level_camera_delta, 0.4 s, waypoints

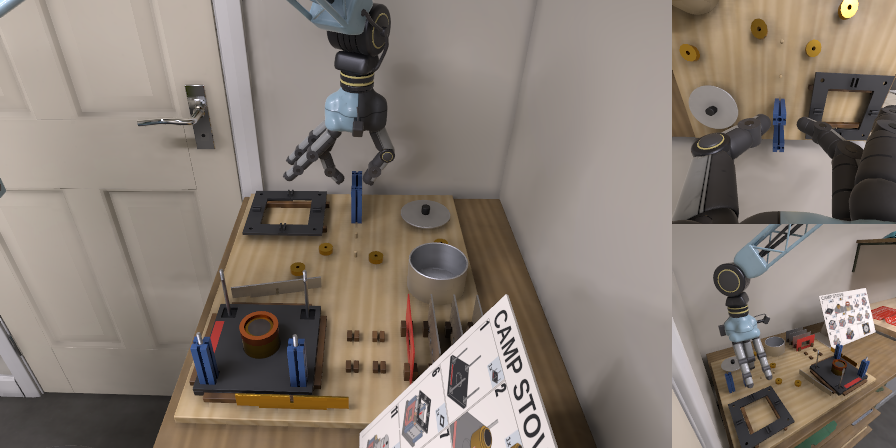R 24 500 869, -3 100 0, -100 -3 5, 35, tips 0 -30 176, 30 122 159, 0 28 178, -30 125 157. Base. Camera 634, -1 58 81, 100 2 0

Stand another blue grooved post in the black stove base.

R506500510500500499499t500500500i500502498m500500500r500500500 B500500499
